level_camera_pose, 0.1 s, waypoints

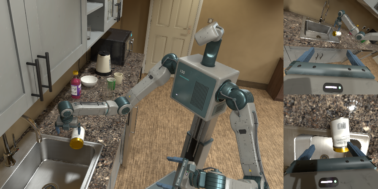R -336 918 1044, -2 97 23, 100 1 7, 110. L 183 730 639, -77 40 50, 39 -34 86, 110. Camera 1028, 6 50 86, 99 -11 0
R416730511498597523600501507110 L546682410423540550539466586110

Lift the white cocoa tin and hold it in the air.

R423736516494592538599500515110 L546682410423540550538466586110
